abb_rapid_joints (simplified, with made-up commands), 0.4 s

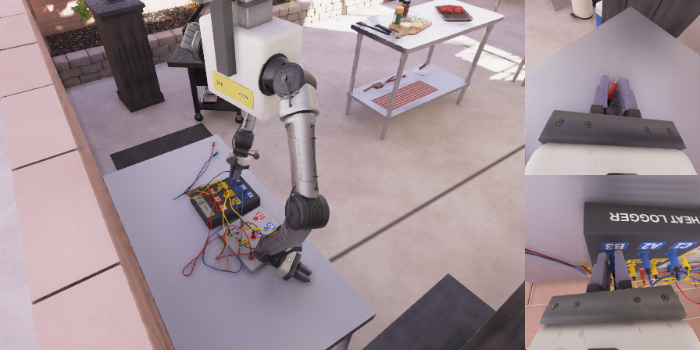R joints -56 2 -28 113 -42 -38 36, 59 -76 77, 46 5 -89, -9 100 1, 11. L joints 40 40 -122 78 49 -93 9, 192 456 22, -34 83 -45, 93 38 0, 16. Torso joints 631. Base. Camera 768 846 1163, -50 -53 -68, -71 70 -2
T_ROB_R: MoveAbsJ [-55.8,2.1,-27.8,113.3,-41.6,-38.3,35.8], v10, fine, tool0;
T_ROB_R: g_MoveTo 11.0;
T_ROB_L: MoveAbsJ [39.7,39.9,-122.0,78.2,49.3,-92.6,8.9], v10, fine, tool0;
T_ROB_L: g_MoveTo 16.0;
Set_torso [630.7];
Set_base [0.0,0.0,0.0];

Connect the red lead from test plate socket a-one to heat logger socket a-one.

T_ROB_R: MoveAbsJ [-55.2,1.8,-27.3,111.2,-41.6,-37.6,36.4], v30, fine, tool0;
T_ROB_R: g_MoveTo 0.0;
T_ROB_L: MoveAbsJ [39.6,39.9,-122.1,78.3,49.2,-92.5,9.0], v10, fine, tool0;
T_ROB_L: g_MoveTo 0.0;
Set_base [0.1,0.0,0.0];
